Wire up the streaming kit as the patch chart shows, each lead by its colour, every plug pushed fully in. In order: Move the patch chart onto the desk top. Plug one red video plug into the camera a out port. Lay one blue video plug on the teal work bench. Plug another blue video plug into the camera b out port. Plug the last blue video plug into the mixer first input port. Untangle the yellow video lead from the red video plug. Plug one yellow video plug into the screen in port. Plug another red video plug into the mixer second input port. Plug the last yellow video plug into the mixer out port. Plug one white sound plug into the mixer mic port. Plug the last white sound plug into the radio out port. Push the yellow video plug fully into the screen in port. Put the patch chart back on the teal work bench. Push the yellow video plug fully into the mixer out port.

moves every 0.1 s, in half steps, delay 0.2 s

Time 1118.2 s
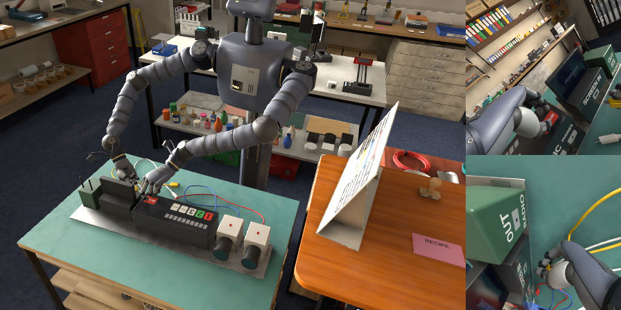C537 R407730495561510422500599512000t512548620i521543621m506567630r490543556l478542551e399656594 L433712467474594476570535562016t515469624i524438625m506437625r490460566l479461560e535643479

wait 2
Lt500501501
hold
Re503510505
Re508522511
Re512528514
Re515530515
Re516532514
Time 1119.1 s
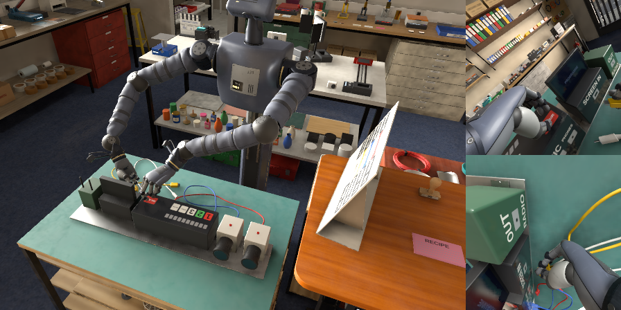C537 R407730495561510422500599512000t512548620i521543621m506567630r490543556l478542551e400658595 L433712467474594476570535562016t515469624i524438625m506437625r490460566l479461560e535643479

Re516530514
Re517534511
Re521536509
Re524536507
R501500497e527538504
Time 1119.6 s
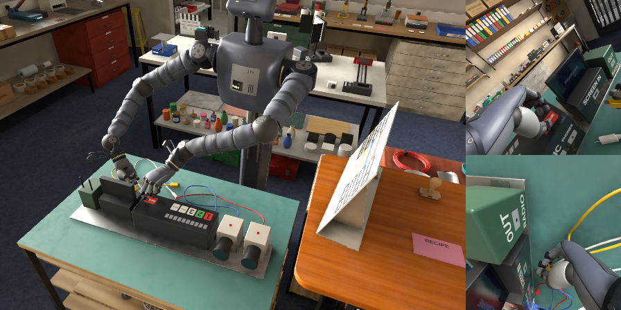C537 R407730495561510422500599512000t512548620i521543621m506567630r490543556l478542551e404667598 L433712467474594476570535562016t515469624i524438625m506437625r490460566l479461560e535643479

Re527538504
Re529538503
Re533538498
Re536538495
Re536538492
